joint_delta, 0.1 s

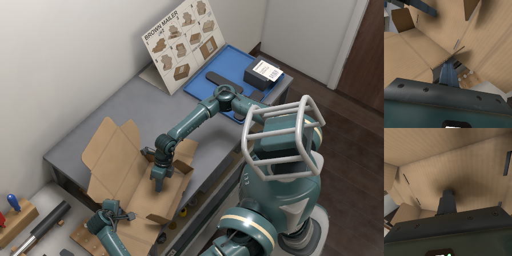R joints 82 13 -91 87 -89 66 -115, 446 79 15, -4 37 -93, 12 -92 -38, 0. L joints 70 63 -70 90 -68 68 -140, 509 256 69, 15 -60 -78, -27 74 -62, 0. Torso joints 297. Base. Camera -81 859 1666, 27 -53 -80, -88 -47 2

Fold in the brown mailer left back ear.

R491495492490494494496500 L527466485531445527526501 T499 B500500500
